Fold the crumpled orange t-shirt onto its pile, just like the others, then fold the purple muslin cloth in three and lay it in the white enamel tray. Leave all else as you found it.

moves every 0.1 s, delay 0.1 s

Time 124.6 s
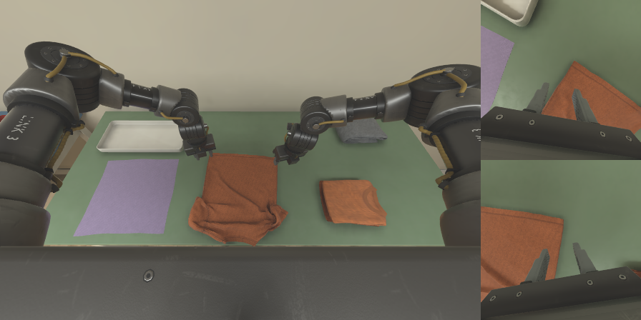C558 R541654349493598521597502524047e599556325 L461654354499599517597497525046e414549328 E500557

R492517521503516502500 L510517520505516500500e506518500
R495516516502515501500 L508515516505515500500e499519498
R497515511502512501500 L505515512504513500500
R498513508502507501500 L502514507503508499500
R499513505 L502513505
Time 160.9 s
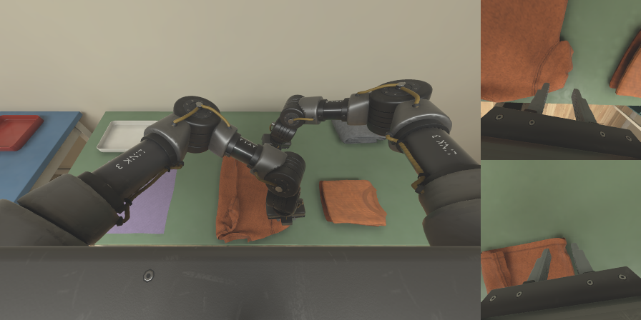C558 R533661368494595529600505502040e587564327 L540657290524597500597476500044e473570319 E500557

R498512502 L503515501500499502500e502520492
R498512502 L501515500
R499510502 L501515499
R500509502 L501514500e499514495
R500507502 L501511500e498515495
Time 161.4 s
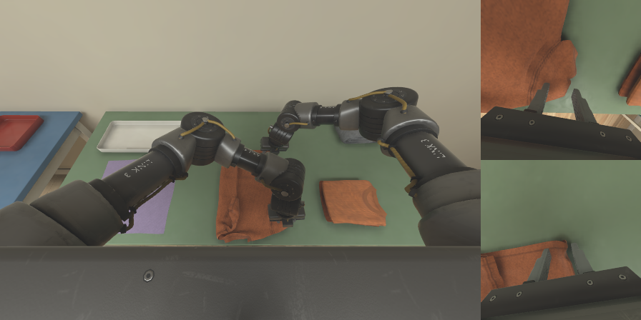C558 R532668369494596528600505502040e584569327 L542666290521598500598479501044e475578315 E500557

R500505502 L500508500e497513496
Le498508497
L499502500
hold
L500501500
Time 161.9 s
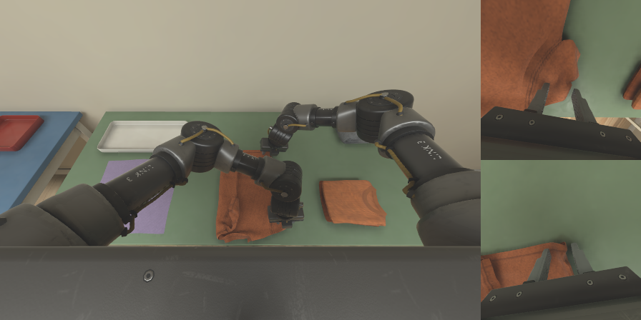C558 R532670370494596528600505502040e583570327 L542669290521598500598479501044e474583314 E500557

R500500500500500500497 L500501500500500500497
hold
R499500500 L499501500
R499500500500500500497 L499501500500500500497
R498500500
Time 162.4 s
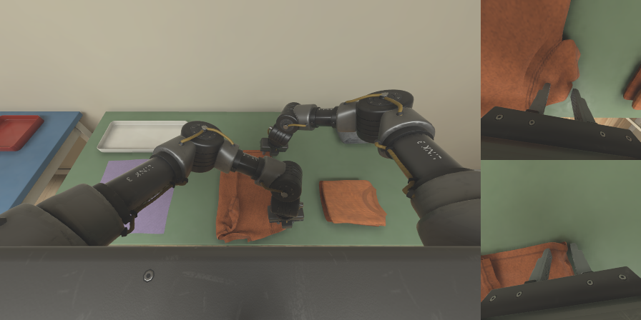C558 R532670370494596528600505502034e583570327 L542669290521598500598479501038e474583314 E500557

R499500500500500500497 L499501500500500500497
R499500500 L499502500
R499500500500500500497 L499502500500500500497
hold
R499500500500500500497 L499501500500501500497
